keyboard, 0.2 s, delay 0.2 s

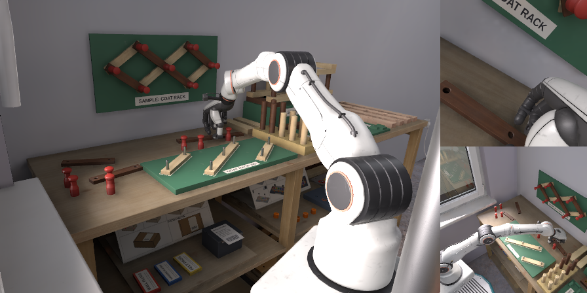R -19 438 1345, 0 100 1, -44 -1 90, 21, tips 24 37 155, 24 97 156, 9 62 105, -14 57 94, -30 55 85. Base. Camera 444, 1 34 94, 100 -3 0

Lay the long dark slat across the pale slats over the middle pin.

> f2 x1
